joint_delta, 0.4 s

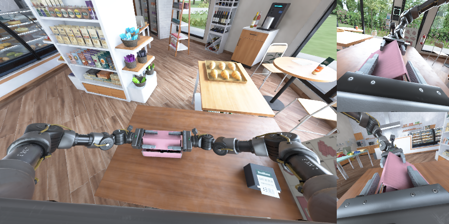R joints 56 30 -112 87 21 31 -127, 454 12 142, 0 100 -4, 100 0 7, 76. L joints 58 42 -115 87 24 44 -126, 454 104 141, 0 -100 -4, -100 1 -7, 76. Torso joints 840. Base. Camera 130 4 735, 68 4 -73, 6 -100 0

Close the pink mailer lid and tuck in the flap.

R535500440507529455366491 L537498435502532458364488 T498 B500500500
